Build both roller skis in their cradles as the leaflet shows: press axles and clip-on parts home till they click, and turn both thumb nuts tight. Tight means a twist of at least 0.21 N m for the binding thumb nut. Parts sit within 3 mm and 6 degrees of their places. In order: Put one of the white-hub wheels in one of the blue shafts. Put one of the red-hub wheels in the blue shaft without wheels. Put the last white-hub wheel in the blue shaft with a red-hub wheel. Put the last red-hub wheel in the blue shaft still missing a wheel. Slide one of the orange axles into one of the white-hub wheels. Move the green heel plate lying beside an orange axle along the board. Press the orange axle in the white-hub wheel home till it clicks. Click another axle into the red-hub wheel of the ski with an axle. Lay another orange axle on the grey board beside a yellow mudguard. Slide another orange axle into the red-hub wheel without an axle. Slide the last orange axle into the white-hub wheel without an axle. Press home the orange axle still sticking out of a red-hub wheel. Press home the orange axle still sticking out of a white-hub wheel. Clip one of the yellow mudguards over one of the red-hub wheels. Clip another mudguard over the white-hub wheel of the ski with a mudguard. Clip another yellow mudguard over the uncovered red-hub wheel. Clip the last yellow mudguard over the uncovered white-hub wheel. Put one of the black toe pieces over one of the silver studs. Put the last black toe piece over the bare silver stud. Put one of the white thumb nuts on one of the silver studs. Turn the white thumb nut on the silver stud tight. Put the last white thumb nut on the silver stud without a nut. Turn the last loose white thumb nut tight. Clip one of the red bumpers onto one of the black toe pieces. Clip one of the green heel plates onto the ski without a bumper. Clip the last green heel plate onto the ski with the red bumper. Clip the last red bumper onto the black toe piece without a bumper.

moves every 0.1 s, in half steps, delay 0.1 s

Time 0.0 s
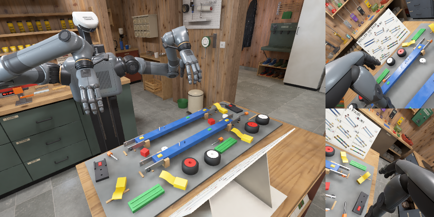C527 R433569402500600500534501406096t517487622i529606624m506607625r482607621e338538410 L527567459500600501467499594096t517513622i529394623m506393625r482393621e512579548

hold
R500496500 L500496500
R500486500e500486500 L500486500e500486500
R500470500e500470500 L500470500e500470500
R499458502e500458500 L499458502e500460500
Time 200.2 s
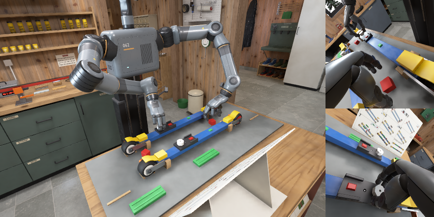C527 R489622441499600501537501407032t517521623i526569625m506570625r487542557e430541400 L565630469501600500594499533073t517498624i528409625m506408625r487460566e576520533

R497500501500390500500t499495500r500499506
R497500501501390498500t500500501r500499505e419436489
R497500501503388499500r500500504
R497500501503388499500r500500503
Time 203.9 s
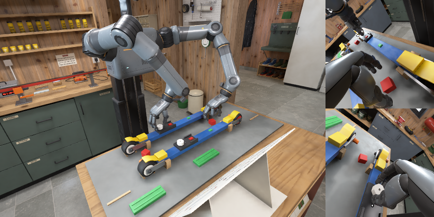C527 R489623441500600501409500459025t517526624i525568625m506567625r487540567e468508420 L565629469501600500594499533073t517498624i528409625m506408625r487460566e576520534

R498500499500606500500t504535485i498481494r500500497
R498500499500610500500t505535485i498479493m500481492r500500497e450520454
R497500501500610500500r500500497
R497500501500610500500r500500497
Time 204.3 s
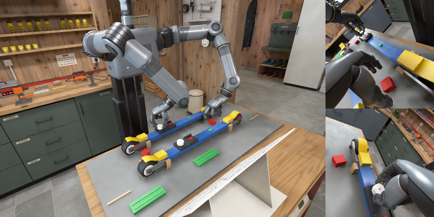C527 R489623441499600500404499529021t516528623i525567625m506566624r487540563e460514412 L565630469501600500594499533073t517498624i528409625m506408625r487460566e576520534

R499500502501610498500
R499500502501610498500t506536484r500500497
R499500502501610498500
R499500502498610499500e411492471
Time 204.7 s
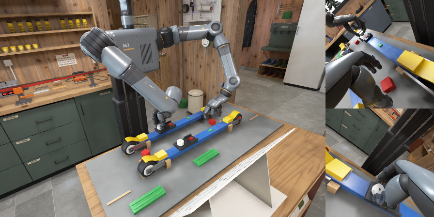C527 R489623441499600500456499590021t516528623i525566625m506565624r487540560e443516402 L565630469501600500594499533073t517498624i528409625m506408625r487460566e576520534

R499500502498608499500r500501498
R499500502501608498500
R501500503501610498500
R501500503499610497500r500502499
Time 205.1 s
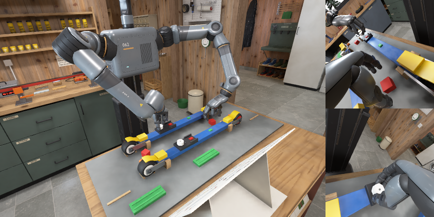C527 R489623441499600500535500594021t516528623i525566625m506565624r487541557e424515397 L565630469501600500594499534073t517498624i528409625m506408625r487460566e576520533

R501500503498608499500
R501500503500608500500
R502500501498608499500
R502500501498610499500
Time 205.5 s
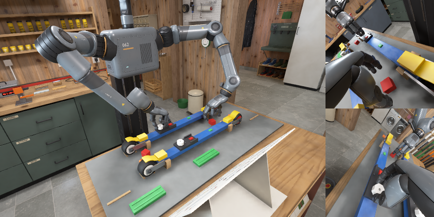C527 R489623441499600501592501538021t516528623i525566625m506565624r486543556e413513397 L565629469501600500594499533073t517498624i528409625m506408625r487460566e576520533

R502500501498610499500e499570497
R502502501498608499500
R500500500497608501500e544588504
R500500500497610501500
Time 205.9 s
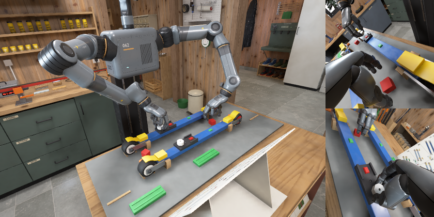C527 R489623441500600501591501459021t516528623i525566625m506565624r486543556e413525396 L565629469501600500594499534073t517498624i528409625m506408625r487460566e576520534

R502502501497608501500e565592520
R502502501497606501500
R502500501497602501500e556580531
R502500501498588499500e545562530
